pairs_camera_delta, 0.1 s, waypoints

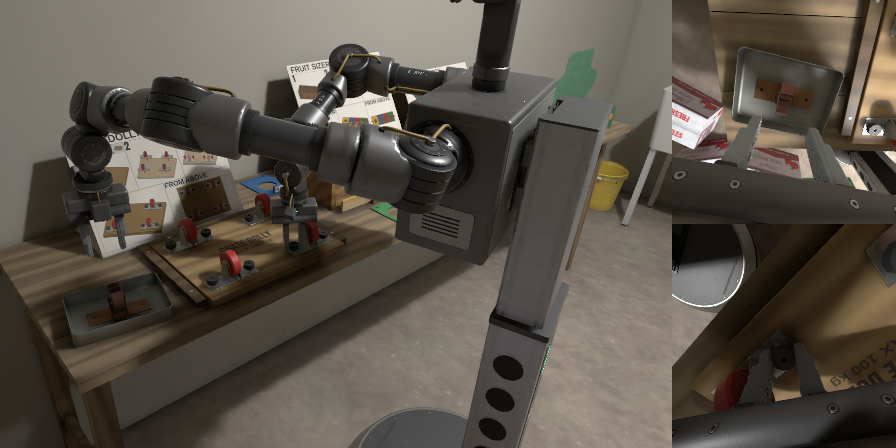R -107 52 1365, -4 87 48, -98 6 -19, 24. L -464 43 1082, -4 88 48, 86 -22 47, 52. Base. Camera 751, 4 -87 -48

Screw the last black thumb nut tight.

R: position x=+0 y=+0 z=+0 rotation rx=-2.2 ry=+52.0 rz=+28.6 grip=-5 | L: position x=+0 y=+0 z=+0 rotation rx=+0.3 ry=-0.1 rz=-0.3 | base forward=+0 left=+0 turn_left=+0.0
